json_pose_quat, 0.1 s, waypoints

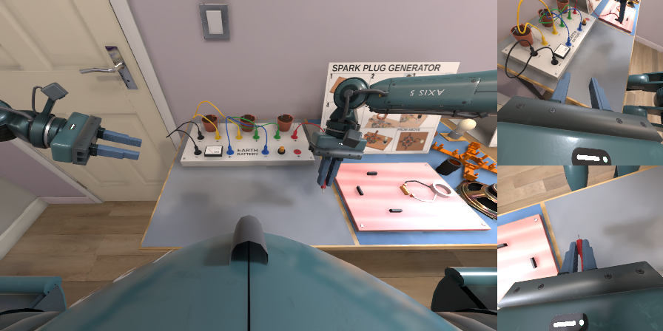R 365 -200 84, -42 9 -90, 6 100 7, 10. L 405 278 162, 24 -80 -55, -96 -28 -1, 36. Base. Head 0 49. Camera 107 0 437, 66 0 -75, 0 -100 0
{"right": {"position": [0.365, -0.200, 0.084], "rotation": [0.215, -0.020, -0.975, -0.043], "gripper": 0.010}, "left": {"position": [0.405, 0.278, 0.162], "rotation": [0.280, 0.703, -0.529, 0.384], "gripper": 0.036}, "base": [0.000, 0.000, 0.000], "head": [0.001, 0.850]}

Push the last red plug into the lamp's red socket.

{"right": {"position": [0.417, -0.190, 0.105], "rotation": [0.039, 0.027, -0.998, -0.048], "gripper": 0.000}, "left": {"rotation": [0.279, 0.703, -0.531, 0.381]}, "head": [-0.001, 0.846]}
